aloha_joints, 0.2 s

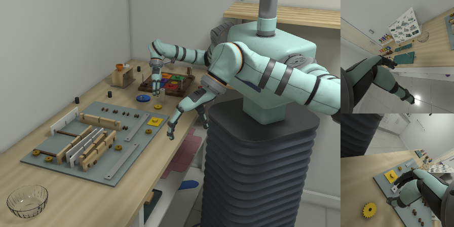R joints -21 46 33 119 123 -109 -23, 254 -419 106, -1 0 -100, 52 85 -1, 37, tips 12 15 104, 18 64 105, 4 64 105. L joints 71 88 -42 113 108 -94 74, 484 315 361, 0 0 -100, -100 0 0, 81, tips 13 10 103, 18 -89 104, 3 -90 105. Torso joints 295. Base. Camera 860 995 828, -38 -79 -48, -91 42 2
[1.231, 1.527, -0.733, 1.975, 1.885, -1.639, 1.286, 1.00, 0.013, 0.010, 0.103, 0.018, -0.089, 0.104, 0.003, -0.090, 0.105, -0.375, 0.801, 0.568, 2.085, 2.149, -1.895, -0.396, 0.45, 0.012, 0.015, 0.104, 0.018, 0.064, 0.105, 0.004, 0.064, 0.105, 0.295, 0.000, 0.000, 0.000]

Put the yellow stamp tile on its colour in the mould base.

[1.232, 1.528, -0.732, 1.974, 1.886, -1.639, 1.285, 1.00, 0.013, 0.010, 0.103, 0.018, -0.089, 0.104, 0.003, -0.090, 0.105, -0.260, 0.823, 0.422, 2.125, 2.124, -1.895, -0.359, 0.45, 0.012, 0.014, 0.104, 0.018, 0.064, 0.105, 0.004, 0.064, 0.105, 0.295, 0.000, 0.000, 0.000]
